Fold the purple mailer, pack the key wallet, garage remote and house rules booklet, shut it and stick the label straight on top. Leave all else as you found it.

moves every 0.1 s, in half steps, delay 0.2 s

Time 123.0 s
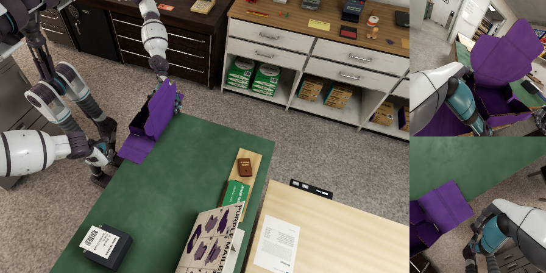C554 R394752418499549587509587451040t522528653i530588654m506588654e308640332 L450751481466545418408500539119t522516649i530361646m506362650e414681634

R535502493495528490500e503500500
R538498493496526489500e502504501
R535494493495522490500e500506500
R522478495494500492500e500494500
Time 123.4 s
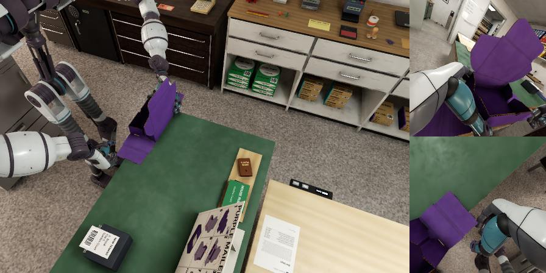C554 R401755416518550584504585448040t522528653i530588654m506589654e309641333 L450751481466545418408500539119t522516649i530361646m506362650e414681634

R510458495494478495500e497480497
R507444498493464496500
R503452503493460499500
R506456505494460498500i499499500
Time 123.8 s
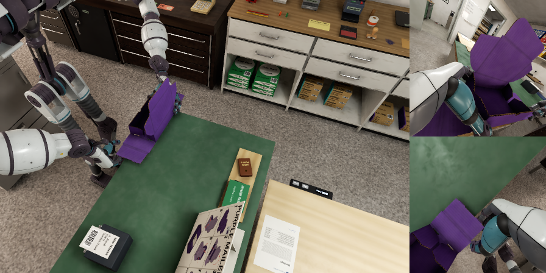C554 R406750415522552582509583445041t522528653i530589654m506589654e309639332 L450751481466545418408500538119t522516649i529360645m506362650e414681634

R506462508495460496500
R507468511494460495500
R505470512492462494500
R507472514494462492500e526484501
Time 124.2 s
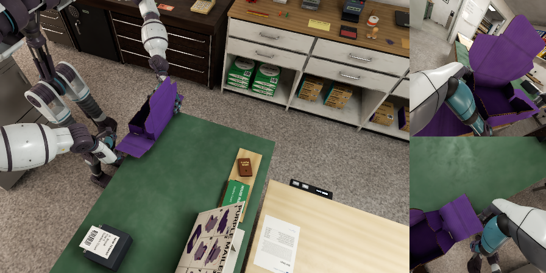C554 R406742416500556583526580446041t522528653i529589654m506589654e311636332 L450751481465545418408500539119t523516649i529360645m506362650e414682635

R508474512492462491500 Lt499479504i501508503
R512476513491462489500i501498500
R512480513492464488500
R515480513493464486500
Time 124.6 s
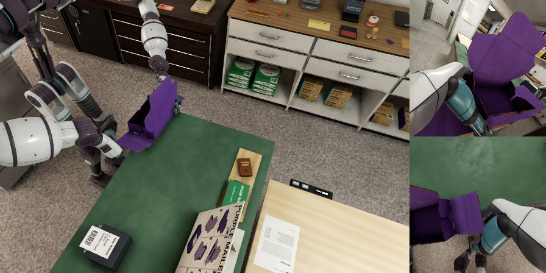C554 R406736418481561577545575451041t522528653i529589654m506589654e316633332 L450751481465545417408500539119t523516649i529360645m507362650e413682635

R518480513493464484500
R520482514491466482500
R518484513493468481500e520488501
R517486514493468478500
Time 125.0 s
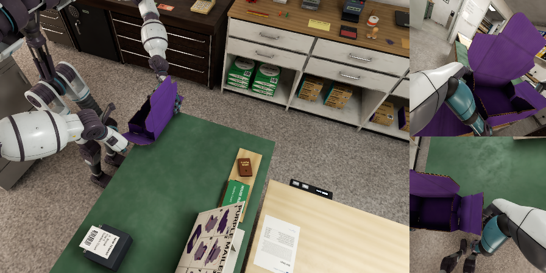C554 R408733420470567567561568459040t522528653i530588655m506589654e321632333 L450751481465545417408500538119t523516649i529360645m506361650e413682635

R517488514494468476500
R517488514494470476500
R515490513494470476500
R514492514492472475500 Lt498480504i502508504
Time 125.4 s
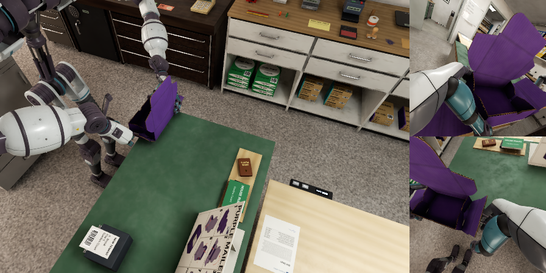C554 R412730422466577554580554474040t522528653i530587654m506589654e325630333 L450751481466545417408500538119t523516649i529360645m506361650e414682635

R515494516491472474500i500501500
R517496517489474473500
R517498517489474473500i500502501e507498501
R514500520489472473500
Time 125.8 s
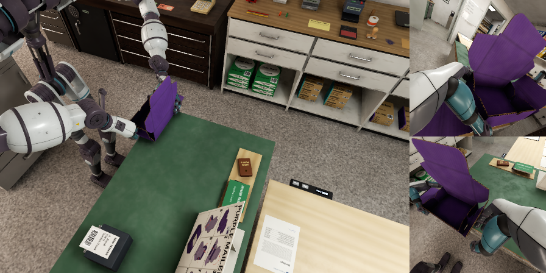C554 R416728425470585542592538490040t522528653i530587654m506589654e326631333 L450751481466545417408500538119t522516649i529359645m506361650e414682635

R516500521488472474500i501503501
R515504523484472476500
R516506524481472476500
R516506521482472474500i502503500
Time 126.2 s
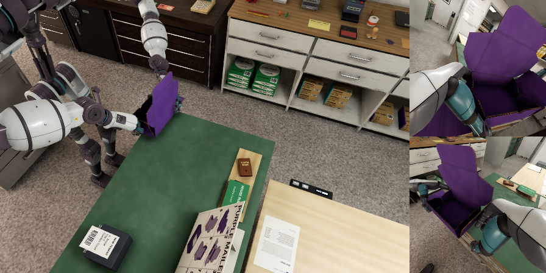C554 R420728427482593531598518505040t522528653i529587655m506589654e326631333 L450751482466544417407500537119t521516648i528359645m507361650e413682635

R517504520484472476500
R514504517486468486500 Lt500479505i504509504m496510502
R514506514487462497500i502503499e555466510
R514508514489458504500
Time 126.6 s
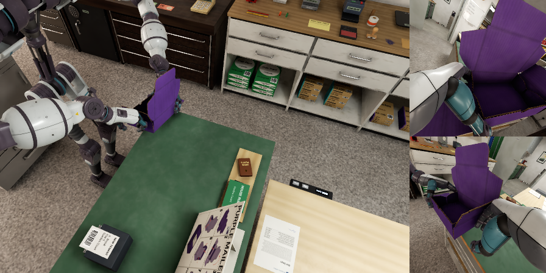C554 R424728430496598518598500521040t522528653i530587655m506589654e328634334 L450750481466543417407499538119t522517648i528359645m508361650e411683635

R516512519488458505500i502506500 Lt502484503i501513505m499515503
R513516519489458504500i502509501e567468517
R513518519494458500500i502511502e555488515
R511520518498460499500i502515503e542502509
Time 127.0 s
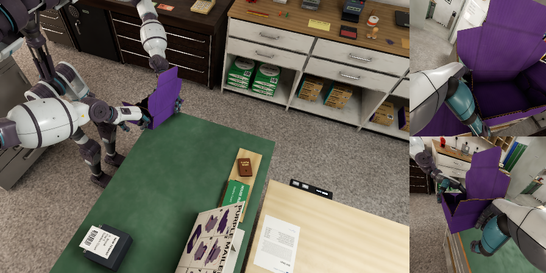C554 R426729430496599512589498545037t522528653i530582653m506589654e335628335 L450751482466543416407499537119t518517648i527359645m507361650e410684636

R510524519503462497500i502517503e539512510
R509524521505464497500i502519503e532522509
R510526522507464495500i502520502m501507502e525542508
R508530525508466491500i502522502m501510502e513562506
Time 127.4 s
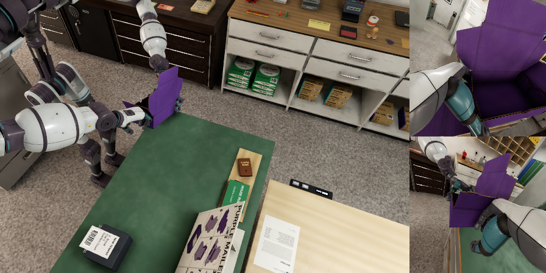C554 R429731431498599514575492565033t522528653i530580653m505583653e337628335 L451751483467543416407499537119t516517647i525361646m507361650e409685637

R505534528510474485500i502523502m502513503
R501540530511480481500i502525502m502517504
R498548530509484477500i502526502m502520505
R497552531505488475500i503528503m502524506e491568511
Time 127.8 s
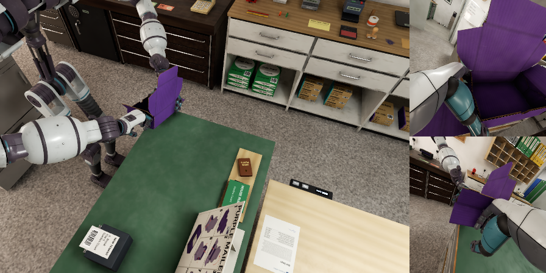C554 R431734431506597525561477576030t522528653i530580653m505577651e332640335 L451751484467544416407499537119t515517647i525361646m506361650e409684637

R501542535492486491500i503530502m502526506e533522510
R507530538479480509500i503531502m502528506e583472510
R510522540470476517500i503532501m502529505
R509526542466476521500i503530501m502529504 Lt512484506i505512505m501514503
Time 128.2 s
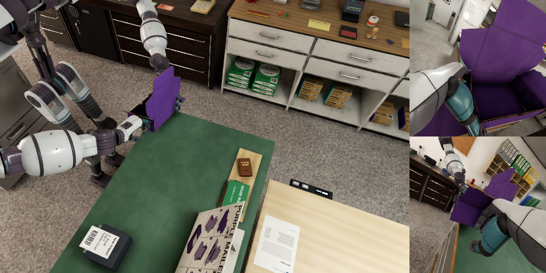C554 R431741431520593530553464577031t522528653i530581653m506578652e324654336 L451751484466545417407500538119t510518646i525361645m505361650e409683637

R500500500500500500500t500501500i503527501m502527504 L500500500500500500500e500500500
R498498499505504494500i503523501m502525503 L508494496e504500498
Ri503520501
Ri503512501m501510501
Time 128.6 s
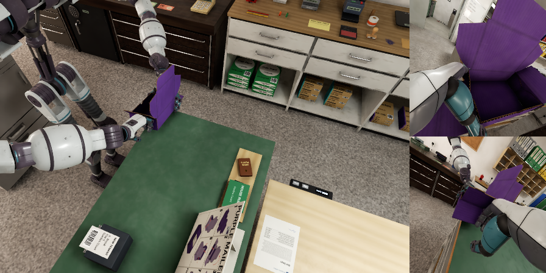C554 R433741431515596525549471582042t522528653i530592655m507589655e330650336 L449753487465544417407497537119t513518646i526359645m508360650e404685639

R503504518493494505500i502510501m500506501
Ri502508500m500504500
Ri502506500m500502500
Ri502505500m500501500
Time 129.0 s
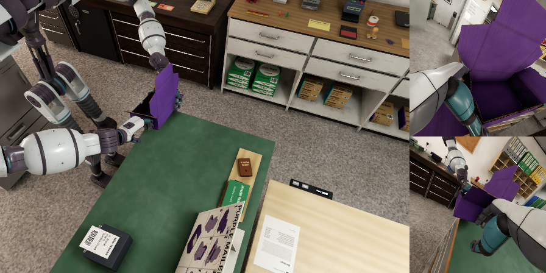C554 R433741429518595526550469581049t522528653i530597656m507598657e327650336 L451751486467544417407499537119t514520646i527361646m506362651e404686639

Ri502505500m500502500
Ri501504500m500502500
R499504510i501504500m500502500
R494504498i501504500m500502501
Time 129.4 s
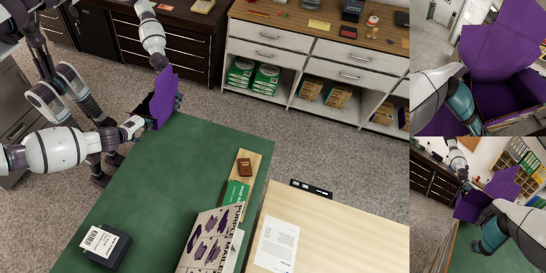C554 R433741429518595525550470581043t522529653i531593656m506591656e328649336 L450751486466545417407499537119t515520646i527361646m506362651e405685638

R487506484i500503500m500502501
R482508474i500502500
R485506469i500499500m500499500
R482500459i499495499 Lt499482504
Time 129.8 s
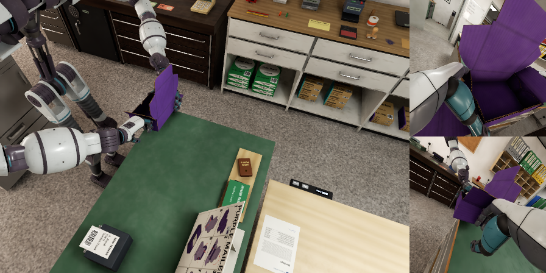C554 R432741428517595525549470582043t522529653i531593655m506591656e327650336 L450751485466545417407499538119t518520647i529362646m506363651e406685638

R476498451i499494499m500498499
R472496447i499495499m500498499
R470496446i500497500m500497499e454488495 Lt497483504m501513502
R473488451e460482495
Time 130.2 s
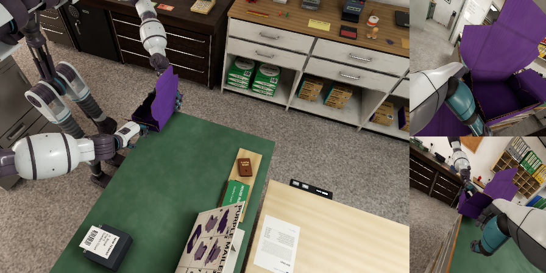C554 R428741420516595525549470582041t522529653i530590655m506590656e319650335 L451751485466545417407499537119t520519647i529361646m506363651e407684638

R478482458
R479482463
R479480463
R477478462 Lt497483504m502513502
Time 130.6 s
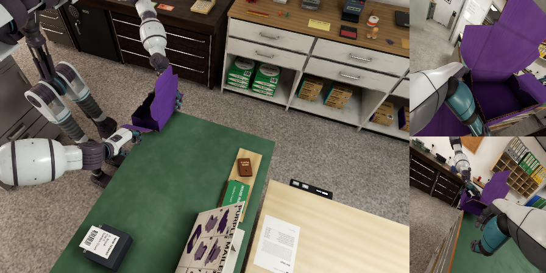C554 R423739410517595525549470582038t522529653i530587655m506587655e310647334 L451752486466545417407499537119t518519647i529361646m506362651e408683638

R477480462
R487486476
R495496490
hold
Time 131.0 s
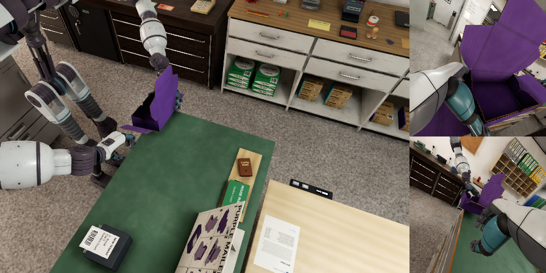C554 R418734402516596525549470582038t522529653i530587655m506587655e302645333 L451751486466545417407499537119t517519647i530361646m507362651e408683638

hold
hold
hold
R494478498 L496498492
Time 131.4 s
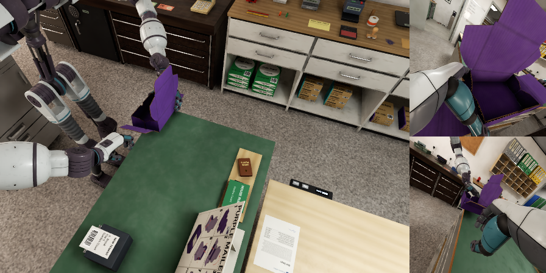C554 R418734401516596525549471582038t522529653i530587655m506587655e301644333 L451752486466545417407499537119t516519647i530361646m507362651e408683638

R490454494 L496498486e534476487
R485436490 L499494483e540474484
R484434491 L496498483e533480486
R482438493 L494500485e527488486
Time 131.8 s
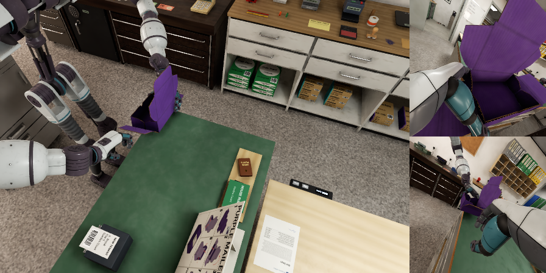C554 R416729400516596524549471582038t522529653i530587655m506587655e299642333 L450751484466545417407499537119t516519647i530361646m507362651e411681637

R487444494 L499496486
R493468496 L499498492
hold
Lt500483504i498512504m502514503
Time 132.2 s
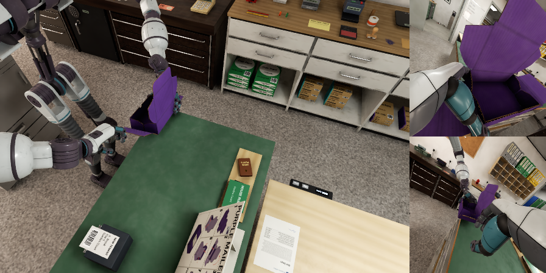C554 R413716398516596524549471582038t522529653i530587655m506587655e292637334 L450751481466545417407499537119t516519647i530361646m507362651e417678634

hold
R503498505500498500500
R522488529490488499500
R543480557479478498500e582498493
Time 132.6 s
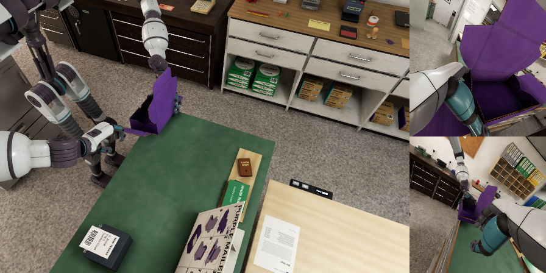C554 R413715398516596524549471582038t522529653i530587655m506587655e291637334 L450751481466545417407499537119t517519647i529362646m507362651e418677633

R556480579471474497500
R558486589470474495500
R553498598471474494500
R551508601471474491500e632498512
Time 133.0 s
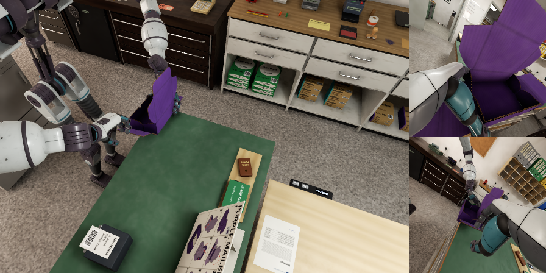C554 R420712408515598514537481591038t522529653i530587655m506587655e305637332 L450751480466545417407499537119t517519647i529362646m508362651e417677633

R545522601472476490500e635496520
R545532601473476488500e633500529
R544544600476478488500e629510536
R543552594475480486500
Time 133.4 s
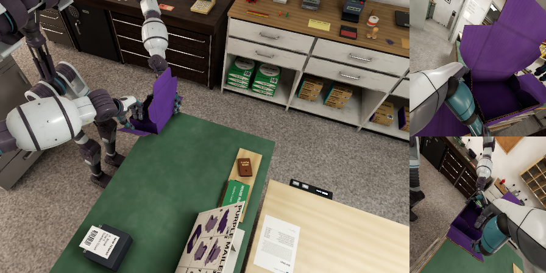C554 R431714427520598497520499598038t522529653i530587655m506587655e332637335 L450751480466545417407499537119t517519647i529362646m508362651e417678633

R541566585476482488500
R540570576478482486500
R532568556479486488500
R521562534483488489500
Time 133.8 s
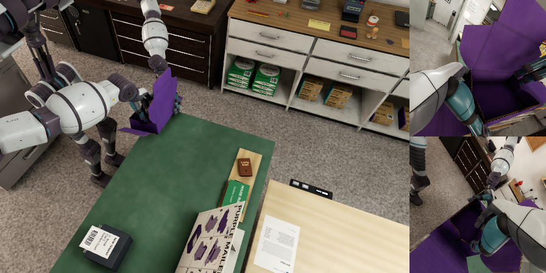C554 R441725446529594483506516599038t522529653i530587655m506587655e359640344 L450751481466545417407499537119t517519647i529362646m508362651e418678633

R509554511485490490500e530522523
R500550497487490491500e515518513
R500530494492494494500e505510507
hold
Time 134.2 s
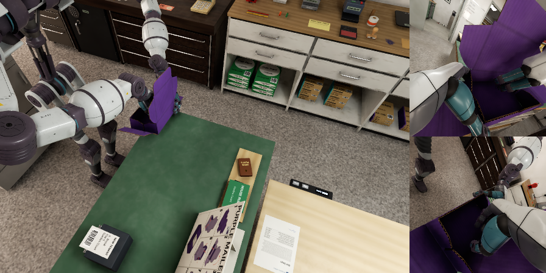C554 R446738454538589474499529596038t522529653i530587655m506587655e372647352 L450751481466545417407499537119t517519647i529362646m508362651e418677634

hold
hold
hold
hold
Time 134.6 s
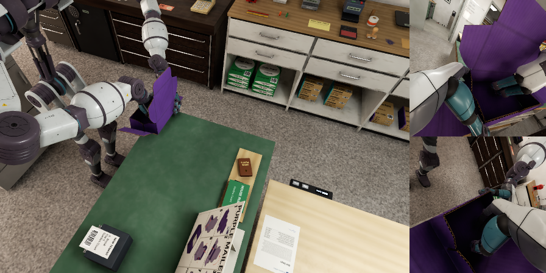C554 R446741454542586472497532595038t522529653i530587655m506587655e373648353 L450751481466545417407499537119t517519647i529362646m508362651e417677633

R500512497494498498500 Lt500491503i499506502m501507501
R498524496490496497500 Lt499500500i500500501m500500501
R497530497490496497500 Lt500501500i500499500m500499500
R498528499491496495500 Lt500501499i500500499m501500499
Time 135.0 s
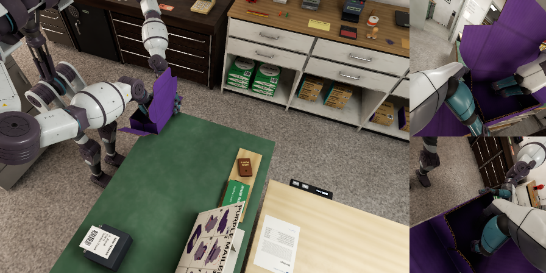C554 R446742453542586471497534594038t522529653i530587655m506587655e373648353 L450751481466545417407499537119t517519647i529361646m507362651e417677633

R498528499493496496500 Lt500501499i500500499m501500499
R498528499494496498500 Lt500501499i500499499m501500499
R500518500 Lt506505497i500494495m500496496
Lt505511495i500487491m499491492
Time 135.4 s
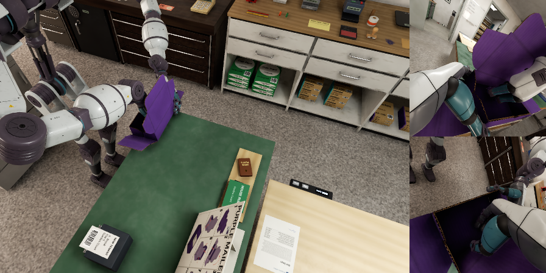C554 R446748453545583467495540592038t522529653i530587655m506587655e375652355 L450751481466545417407499537119t517521646i530360645m507359650e417678633

Lt504512493i500485488m499491492
Ri500503501 Lt499509493i500486490m499494495
Ri500504501 Lt499506495i500495497m499498498
Lt502501499m499503502
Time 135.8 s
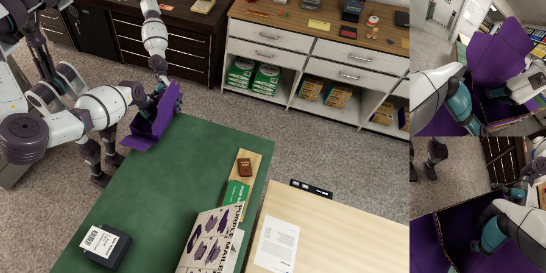C554 R446750453546582466494541591037t522529653i530584654m506587655e375653356 L450751481466545417407499537119t522531642i529348636m507352643e417678634

Ri500505501 Lt503501500i501506506m499507505
Lt502500500i501509508m500510507
Ri500506501 Lt502502499i501506506m500511508
Ri500507501 Lt501501499i500501500m500502501
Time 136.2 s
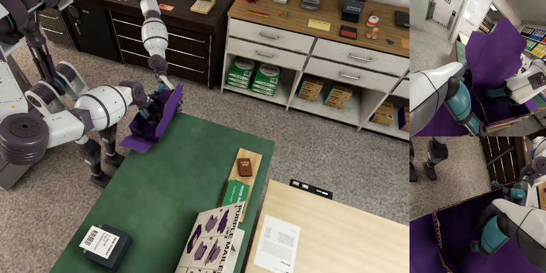C554 R446750453546582466494541591036t522529653i530584654m506587655e375653356 L450751481466545417407499537119t520535638i529343634m506353644e417678634

Ri501508501 Lt501492505i500504501m500501499
Lt501483509i500509503m500503498
R500504500i501508502 Lt501478511i500513505m500506500
Ri501509502 Lm500507500
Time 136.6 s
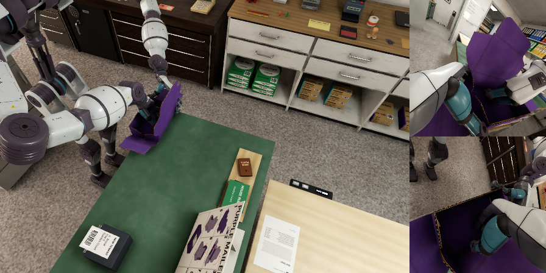C554 R446750453546582466494541591036t522529653i529584654m506587655e375653356 L450751481466545417407499537119t521536638i530348638m506359648e417678634

Lt500486506i500508504m500509502
R500504500 Lm500510503
Ri500510501 Lt500489504i500505504m500512504
Ri500511501 L501500498t500487503i500506504m500513504
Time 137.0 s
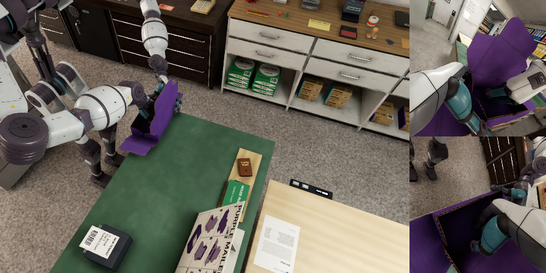C554 R446750453546582466494541591036t522529653i530584654m506587655e375653356 L449751481466545417407499537119t521522646i530359642m506361647e417678634

Lt500486503i500507504m500514504
Ri501511502 Lt501485503i500507503m500515504
Ri501511502 Lt501485504i500507504
Ri501512502 Lm500516504
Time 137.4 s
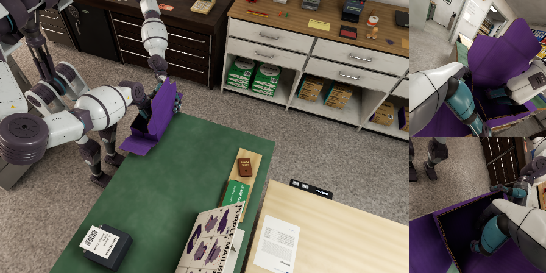C554 R446750453546582466494541591037t522529653i529585654m506587655e375653356 L450751481467545417407499537119t521519648i529362645m506363649e417678634

hold
hold
Ri501512502
Ri501513502
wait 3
R486466498507508501500i501514502
R474428494513516500500
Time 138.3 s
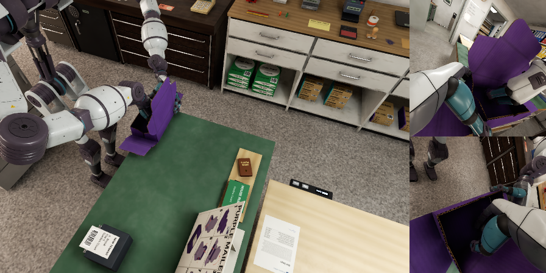C554 R446750453546582466494541591037t522529653i530586654m506587655e375653356 L450751481468545417407500536119t521518648i529361646m506364651e417678634

R478416486515520497500i500501500
R481430482515518497500i499491499e452472467 Lt498486503m500517503
R487440481515518497500i499489499e453474468
R494438479514520496500i499492499
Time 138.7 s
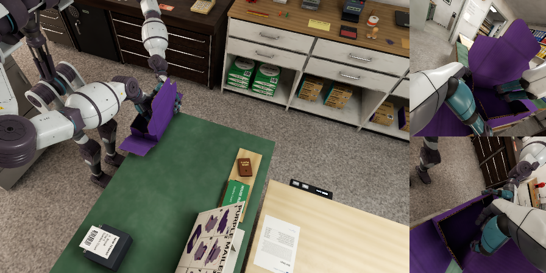C554 R443738451544584468503534594043t522529653i531598656m506587655e368649351 L450750481467545417407500537119t523518648i530361646m506364651e417678634

R506440468514524496500i500496499
R522442458512524495500
R536462460508516496500 Lt497486503i500507502m500517503
R543484471
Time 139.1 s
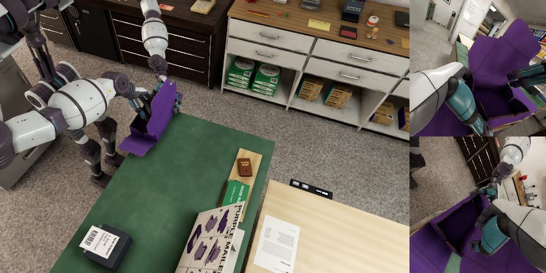C554 R441726447541586471517524595038t522529653i530587655m506587655e358645344 L450750481467545417407499537119t522518648i530362646m506364651e418677634

R548498480
R547500485
R544500485 Lt495487502i500506502m500518503
R537500487e515492507
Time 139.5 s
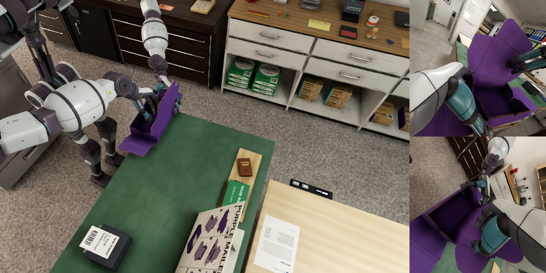C554 R449721440540587471524520595038t522529653i530587655m506587655e356642343 L450750480467545417407499537119t524518648i530362646m506364651e418677633

R523500491e510492503 Lt492487502m500519503
hold
hold
hold
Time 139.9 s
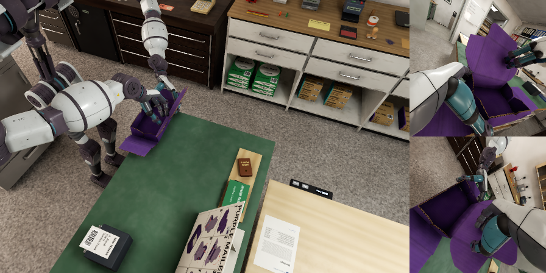C554 R456720438541587471524520595038t522529653i530587655m506587654e360641344 L450750481467545417407499536119t525517648i530361646m506363652e418677633

hold
R499502502
R484502507 Lt492488502i501506503
R464502511
R449502517
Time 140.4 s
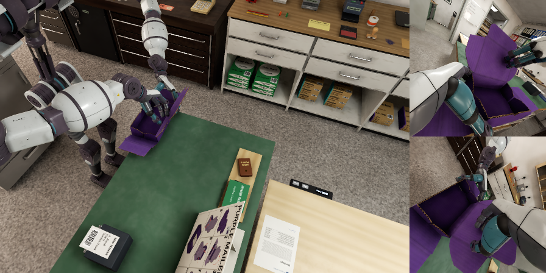C554 R456720438541587471524520595037t522529653i530587655m506587654e360641344 L450751481467545417407499536119t523517648i530361646m507363652e418677633

R440500518500502500500
R431494504502510507500
R430490490504516514500e459490484
R452492488504512511500e473486488
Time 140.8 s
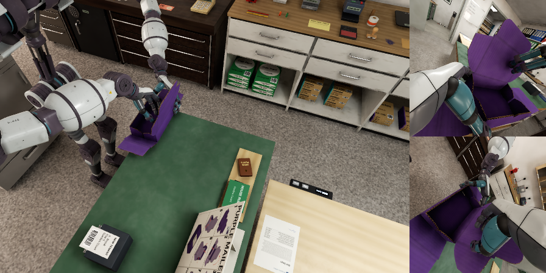C554 R447720441541586471525520595038t522529653i530587655m506587655e355643343 L450751481467545417407499536119t519518648i531361646m507363652e418677634

R481498494500506506500e491492495 Lt498488502
hold
R504498501
R500502497500502503500
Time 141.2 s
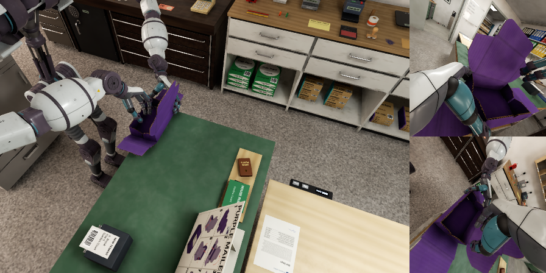C554 R436719439534589470531520593038t522529653i530587655m506587655e349641340 L450750480467545417407499537119t519518648i531361646m507363652e417678634

R497508476504510511500
R495516451507518522500 Lt499488502i499506502m498519503
R492520438508524528500
R486520439508528528500
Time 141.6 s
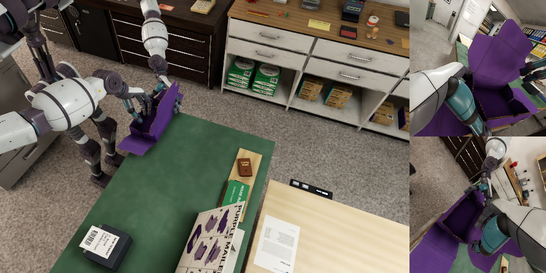C554 R436720438529591469533521592038t522529653i530587655m506587655e349641340 L450751481466545417407499537119t519518648i531361646m507363652e417678634

R482520440508528528500
R478520442509528526500
R476520445508530525500e471494491 Lt499488503
R474520447509530523500
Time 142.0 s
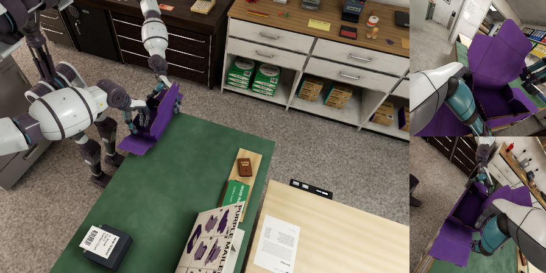C554 R432724425505596472545523586038t522529653i530587655m506587655e343640338 L450750480466545417407499537119t520518648i530361646m506363652e417678634

R476520448510530522500
R475522450510530522500
R475522452510530522500
R479520453512532520500
